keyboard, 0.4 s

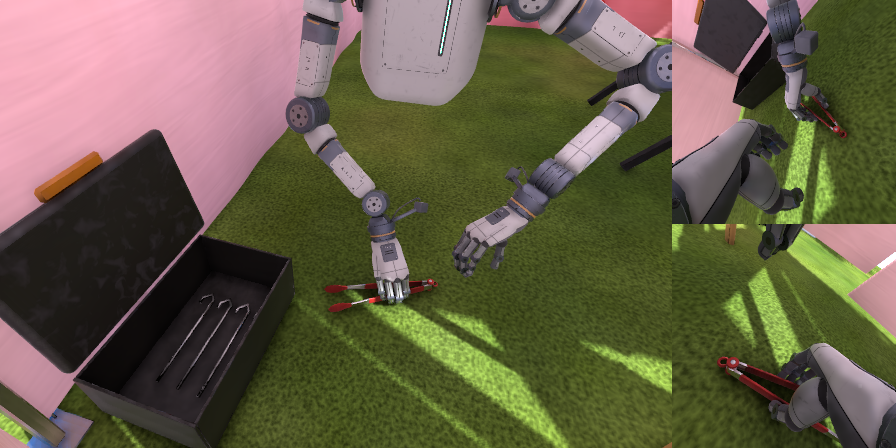R 163 740 589, 17 99 3, 15 0 -99, 30, tips 15 25 124, 21 69 125, 4 71 125, -13 73 122, -28 75 109. L 310 603 544, 2 97 -26, 100 1 9, 57, tips 15 -10 124, 21 -83 125, 4 -83 126, -12 -83 122, -28 -85 109. Camera 760, 1 67 74, 100 -1 0

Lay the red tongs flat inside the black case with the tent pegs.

R> a16 f1 w45 e2 x1 index 0 1 1 middle 0 1 1 L> x1
